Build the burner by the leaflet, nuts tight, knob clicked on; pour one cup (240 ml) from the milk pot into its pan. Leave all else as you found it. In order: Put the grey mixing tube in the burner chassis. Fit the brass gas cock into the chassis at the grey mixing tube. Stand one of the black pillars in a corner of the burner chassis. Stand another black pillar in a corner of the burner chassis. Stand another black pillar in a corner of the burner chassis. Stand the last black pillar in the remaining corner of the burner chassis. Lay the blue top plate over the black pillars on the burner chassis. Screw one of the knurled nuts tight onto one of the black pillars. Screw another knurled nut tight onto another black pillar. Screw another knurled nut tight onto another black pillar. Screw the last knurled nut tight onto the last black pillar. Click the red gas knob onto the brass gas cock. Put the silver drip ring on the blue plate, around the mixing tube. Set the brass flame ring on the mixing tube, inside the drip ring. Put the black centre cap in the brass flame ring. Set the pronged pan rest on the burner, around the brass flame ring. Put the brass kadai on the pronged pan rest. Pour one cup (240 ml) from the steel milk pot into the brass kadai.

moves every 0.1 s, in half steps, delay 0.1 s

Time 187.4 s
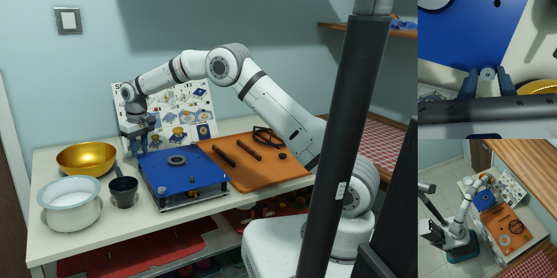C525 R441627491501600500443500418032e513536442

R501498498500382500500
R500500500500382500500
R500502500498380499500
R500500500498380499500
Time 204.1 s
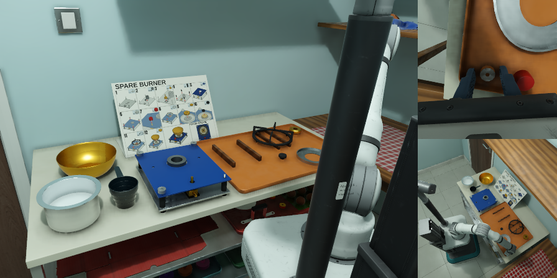C525 R642642525500600500430500571040e612523461

hold
R500498500500500500492
hold
hold
R500500500500500500492
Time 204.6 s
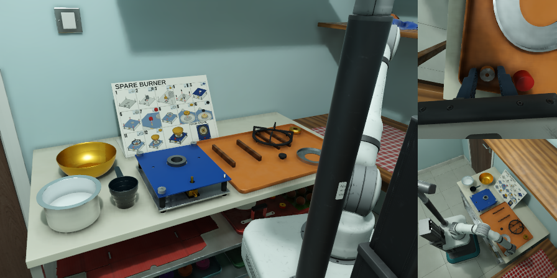C525 R642642525500600500430500571032e612523461

hold
R500500500500500500492
hold
R500500500500500500492
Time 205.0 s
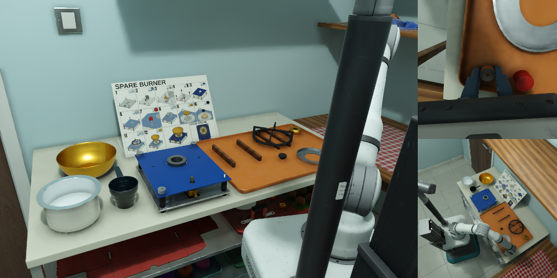C525 R642642525500600500430500571024e612523461

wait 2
R500486500
R500468500
R500436500
R498410499500498500500
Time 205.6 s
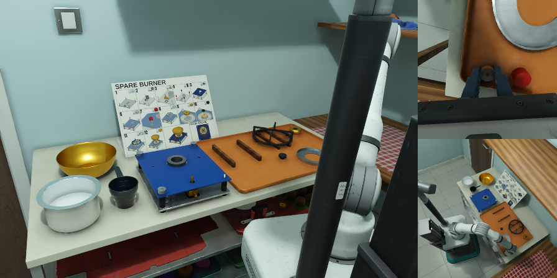C525 R642638525500600500430500571023e612522460

R489394494500488500500
R476398485500474500500
R449428469500446500500
R425464454500422500500
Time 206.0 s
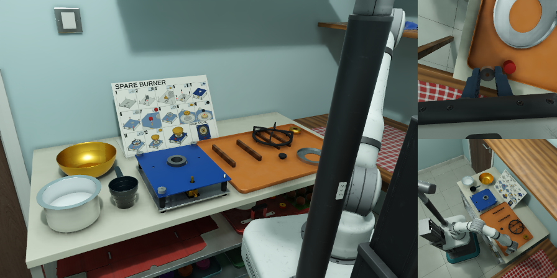C525 R639618523500600500422500562023e607514451

R411492447500408500500
R409500446499406502500
R409504446497404501500
R409504446497404501500
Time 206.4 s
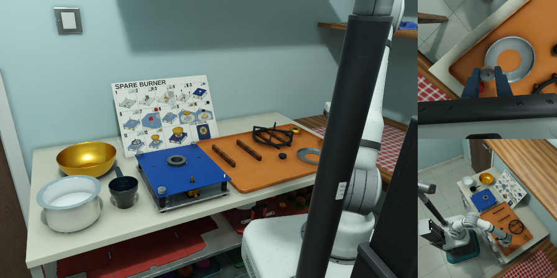C525 R621616513500600500400500503023e598505441

R409504446500404500500
R409504446499404502500
R409502446499404502500
R409504446499404502500
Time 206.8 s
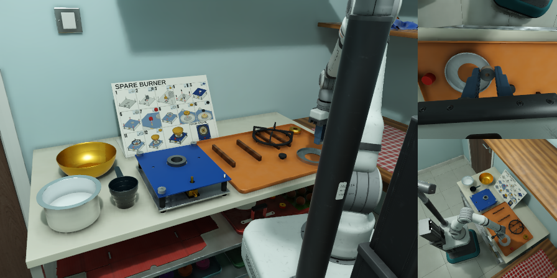C525 R603617502501600500420500440023e589500432

R411504447499406502500
R411504447499406502500
R411502447499404502500
R409502446499404502500
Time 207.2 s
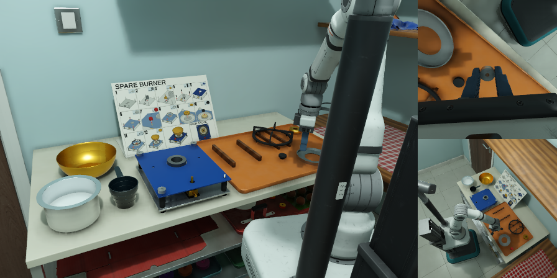C525 R584618491500600500474500403023e583497424

R409502446499404502500
R408504448499406502500
R410504449499406502500
R411504447499404502500
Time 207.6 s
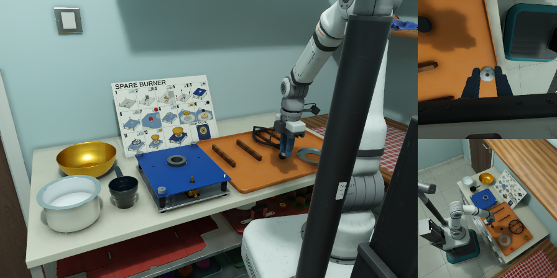C525 R566619480501600500540500408023e578495416

R411504447499404502500
R408502448499404502500
R408502448499406502500
R408504448499406502500
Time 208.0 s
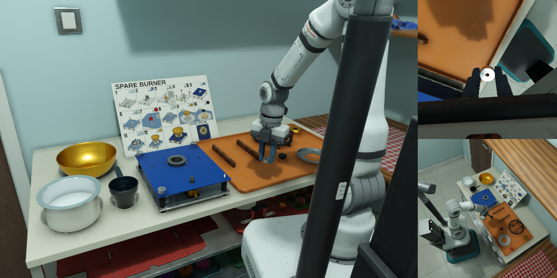C525 R547620469501600500588500453023e575494411

R408504448497404501500
R410504449497406501500
R417502453497414501500
R426502459499424502500
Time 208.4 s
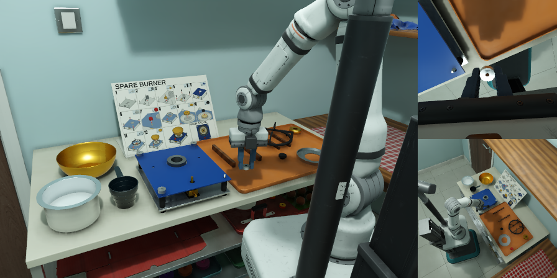C525 R529621459501600500599499517023e571494410

R441502468499440502500
R455502478499456502500
R476500489499476502500
R491500497
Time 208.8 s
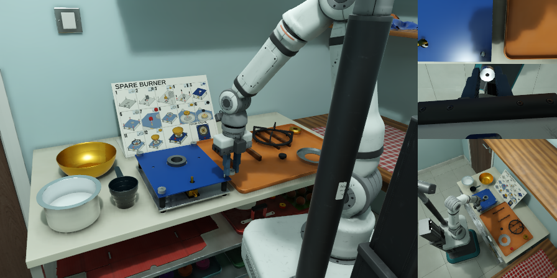C525 R518621452500600500584500554023e566495409

hold
hold
R493502513
R486506522
R481508529
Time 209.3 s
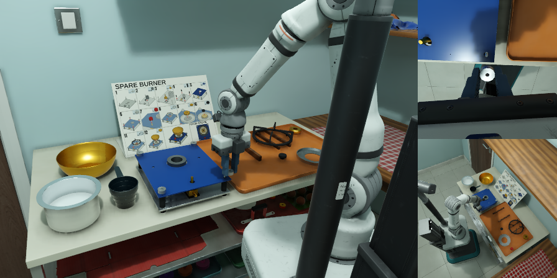C525 R518621453500600500584500555023e565495410

R484510526
R493512514
R499516502
R501518496
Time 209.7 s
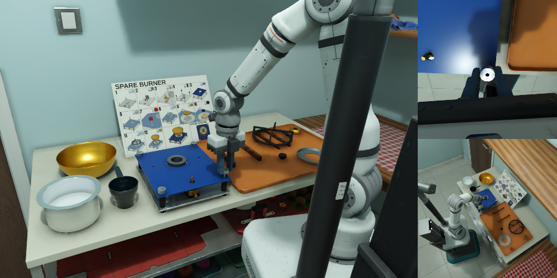C525 R515623458500600500584500555023e561497415

R501516498
R500510500
R500504500
hold
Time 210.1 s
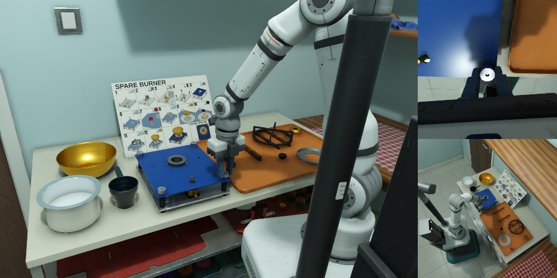C525 R515626458500600500584500555023e559497416

hold
R500500500500546500500
R500500500500592500500
R500500500500616500500
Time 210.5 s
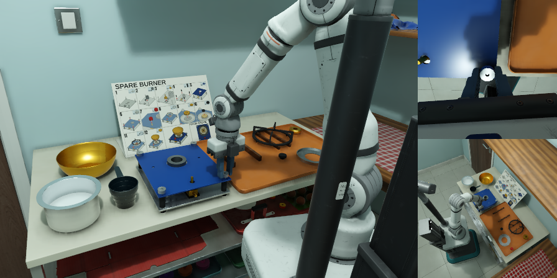C525 R515626458500600500589500546023e559497416

R500500500501618498500
R500500500501618498500
R500500500501618498500
R500500500501618498500
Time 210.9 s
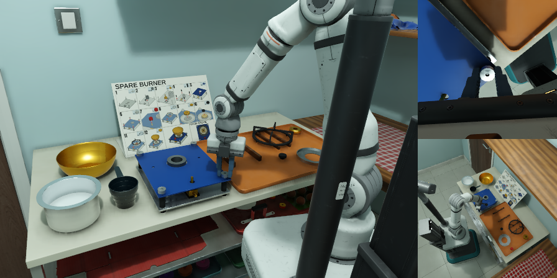C525 R515626458500600500594500467023e559497416

R500500500501620498500
R499500502501620498500
R499500502501618498500
R499500502501618498500
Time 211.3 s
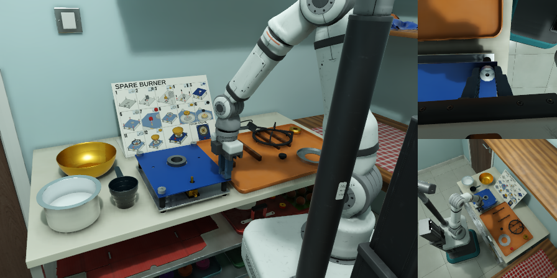C525 R515626457500600500539500408023e559497416

R499500502500618500500
R499500502500620500500
R499500502502620501500
R499500502503620499500
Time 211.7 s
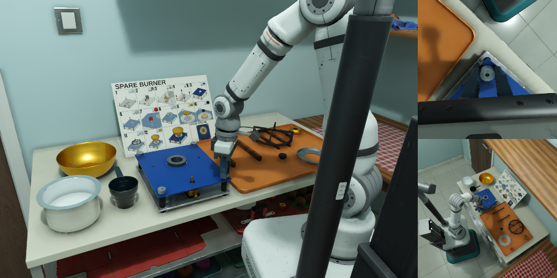C525 R515626457500600500459500409023e559497416

R499500502501618498500
R499500502501618498500
R499500502503618499500
R499500502503620499500
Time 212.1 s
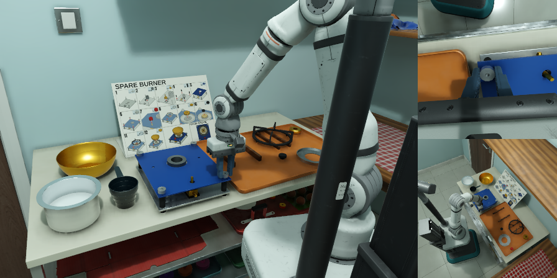C525 R515626457500600499405500468023e559497416

R499500502503620499500
R499500502501618498500
R500500500501618498500
R500500500501620498500
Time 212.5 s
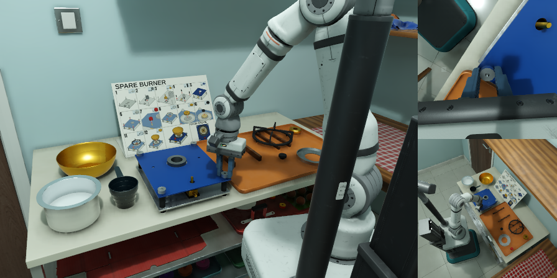C525 R515626457500600500412500548023e559497416

R500500500503620499500
R500500500501618498500
R500500500501618498500
R500500500500618500500
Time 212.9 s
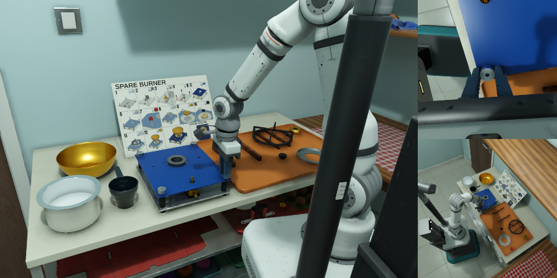C525 R515627457500600500476500597023e559497416

R500500500500612500500
R500500500500574500500
hold
hold
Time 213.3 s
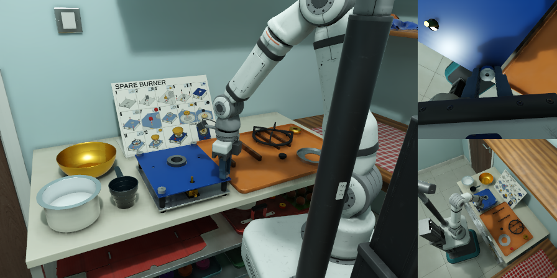C525 R515627457500600500546500589023e559497416

hold
R500500500500500500510
R500500500500500500509
hold
hold
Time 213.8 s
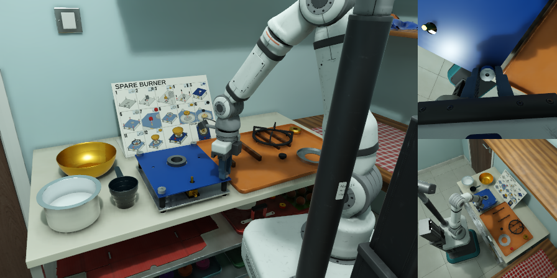C525 R515627457500600500548501588029e559497416

hold
hold
R500500500500476500500
R500500500500432500500
R500500500500396500500
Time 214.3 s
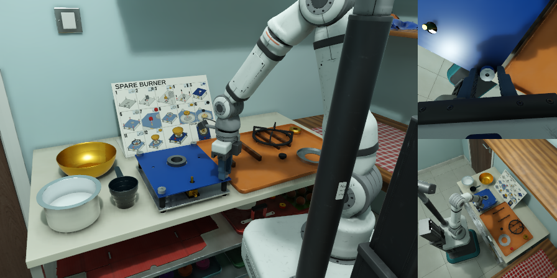C525 R515627457500600500543500590032e559497416

R500500500500384500500
R500500500499382502500
R502500501499382502500
R502498501500380500500
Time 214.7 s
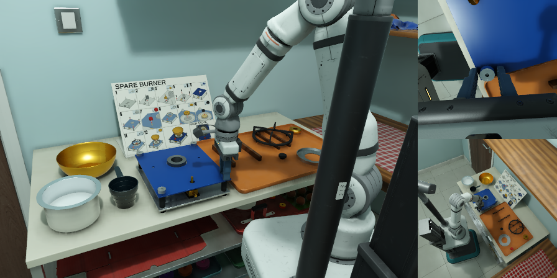C525 R515627457500600500470500595032e559497416

R500498500500380500500
R498500499498382499500
R500500500498382499500
R500500500498382499500
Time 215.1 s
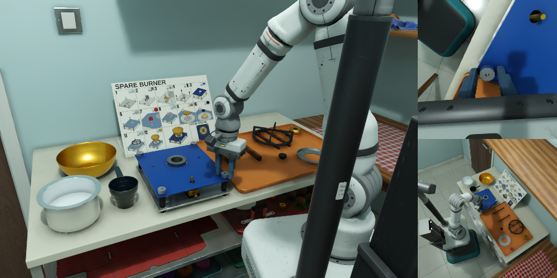C525 R515627458500600500409500542032e559497416

R500500500499380502500
R500500500499380502500
R502500501499382502500
R500500500498382499500
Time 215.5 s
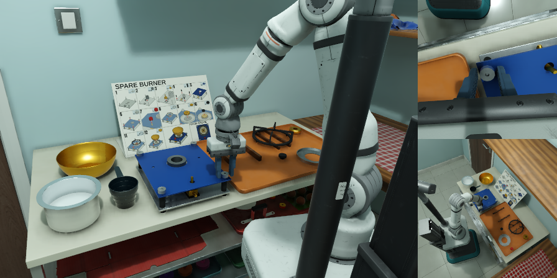C525 R515627458500600500408500461032e559497416

R500500500500382500500
R500500500500380500500
R500498500500382500500
R500500500498382499500
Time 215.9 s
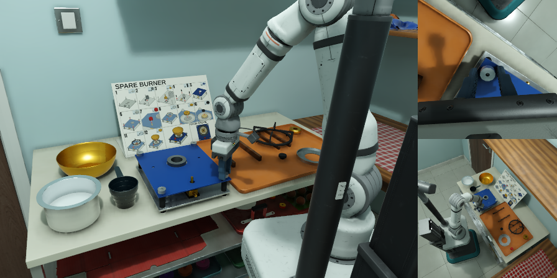C525 R515627458500600500466500406032e559497416

R500500500498382499500
R500500500499380502500
R500498500499380502500
R500500500499382502500
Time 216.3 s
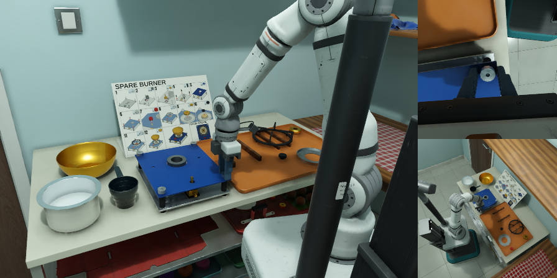C525 R515627458500600500546500411032e559498416

R500500500500382500500
R500500500500382500500
R500500500500380500500
R500500500497380501500
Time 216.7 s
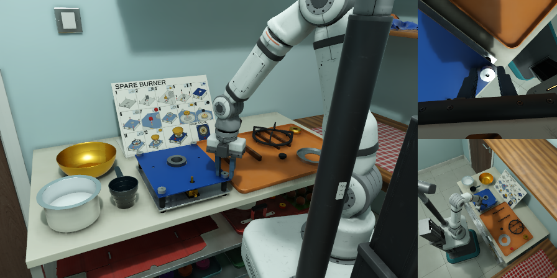C525 R515627458500600500597500474032e559497416

R500500500497382501500
R500498500500408500500
R500498500500450500500
hold
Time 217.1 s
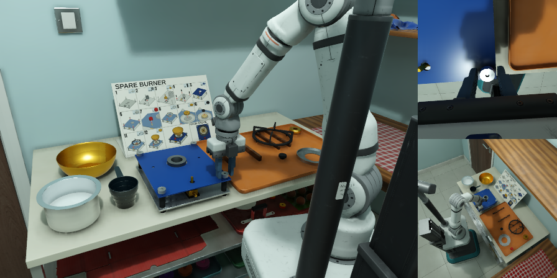C525 R515627458500600500587500549032e559498416

hold
R500500500500500500492
hold
hold
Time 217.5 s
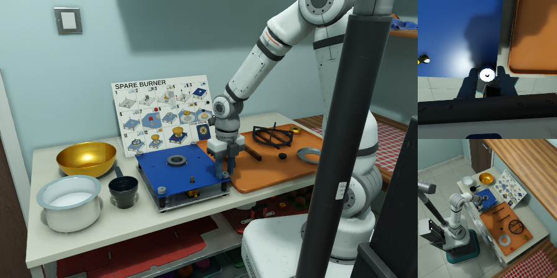C525 R515627458500600500583500555032e559498416

R500500500500502500492
hold
R500500500500500500492
R500500500500524500500
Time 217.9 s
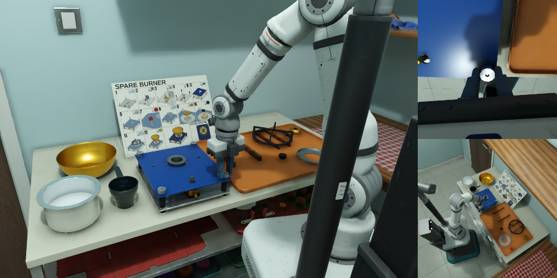C525 R515627458500600500584500555023e559498416

R500500500502568501500
R500500500502604501500
R500500500501616498500
R500500500501618498500
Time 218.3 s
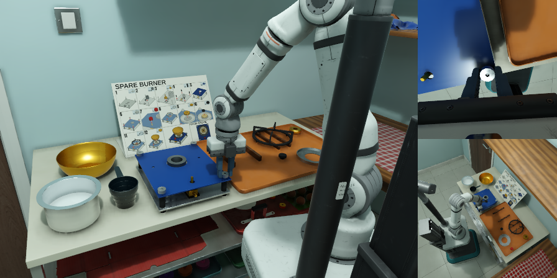C525 R515627458500600500598500518023e559497416

R500500500501620498500
R500500500501620498500
R500500500501618498500
R500500500501618498500
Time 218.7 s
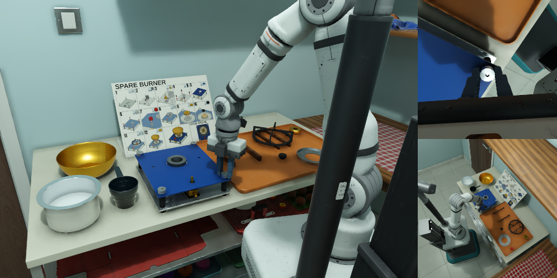C525 R515627458500600500580500440023e559497416

R500500500501618498500
R500500500501620498500
R499500502501620498500
R499500502500620500500
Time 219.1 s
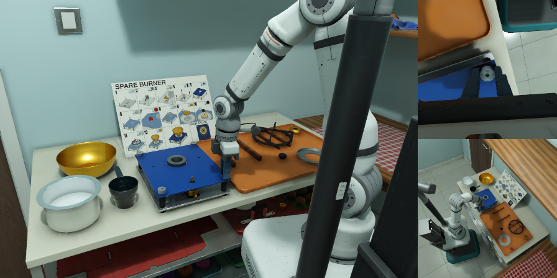C525 R515627457500600500510500400023e559497416

R499500502502618501500
R499500502503618499500
R499500502503618499500
R499500502503620499500
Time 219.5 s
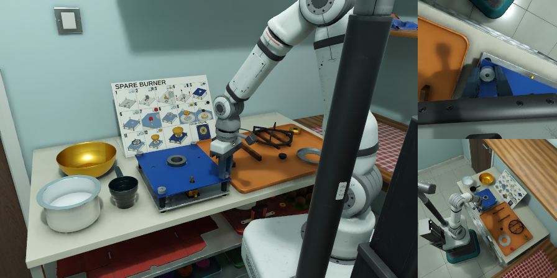C525 R515627457500600500433500425023e559497416

R499500502502620501500
R499500502503620499500
R499500502501618498500
R501500503501618498500
